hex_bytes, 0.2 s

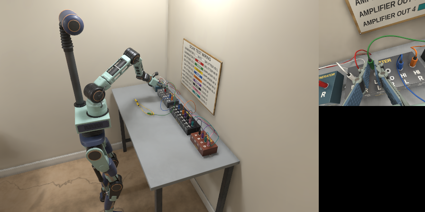R 53 969 1845, 76 58 29, 35 1 -94, 14. Base. Camera 1098, 0 54 84, 100 0 0

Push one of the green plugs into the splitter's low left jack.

7B880881F800800800FF8800800800
